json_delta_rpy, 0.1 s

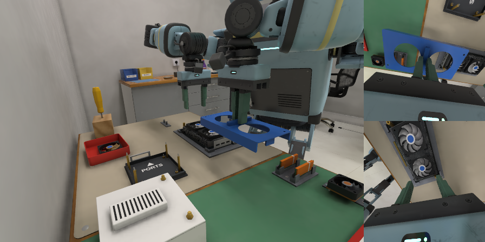R 404 -172 117, 0 -1 -100, 89 -46 0, 59. L 522 58 136, 0 -1 -100, -35 -94 1, 9. Base. Camera 912 239 274, -69 -65 -32, -67 74 -6

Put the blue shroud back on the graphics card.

{"right": {"position": {"x": -3.3, "y": -22.8, "z": 3.3}, "rotation": {"roll": 0.0, "pitch": -0.1, "yaw": -9.8}, "grip": 0.30}, "left": {"position": {"x": -11.4, "y": -19.3, "z": -1.0}, "grip": 0.00}}
